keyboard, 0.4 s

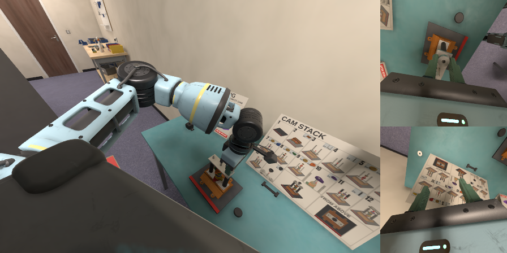R 503 278 135, 0 100 0, -95 0 30, 70. L 149 419 253, 0 100 0, -73 0 -68, 26. Base. Camera 597, 0 65 76, 100 0 0

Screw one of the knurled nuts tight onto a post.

L> f8 x7
